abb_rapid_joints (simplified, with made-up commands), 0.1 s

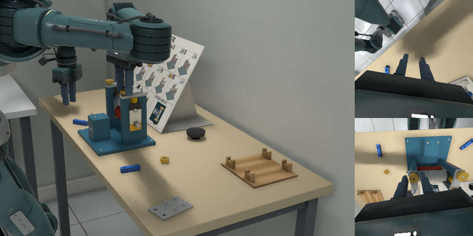R joints 85 45 -86 128 -93 93 -109, 340 -140 174, -1 -1 -100, -19 98 -1, 32. L joints 81 59 -114 136 -117 72 -148, 275 206 49, -1 0 -100, 77 64 -1, 30. Torso joints 437. Base. Camera -147 -1340 576, 45 82 -35, 88 -48 1
T_ROB_R: MoveAbsJ [84.6,44.9,-86.3,127.7,-92.8,92.6,-108.5], v10, fine, tool0;
T_ROB_R: g_MoveTo 31.7;
T_ROB_L: MoveAbsJ [81.3,58.9,-114.3,136.2,-116.7,72.0,-148.0], v10, fine, tool0;
T_ROB_L: g_MoveTo 29.9;
Set_torso [437.4];
Set_base [0.0,0.0,0.0];

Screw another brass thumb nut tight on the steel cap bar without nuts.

T_ROB_R: MoveAbsJ [85.7,44.9,-87.4,127.8,-92.7,92.0,-138.2], v50, fine, tool0;
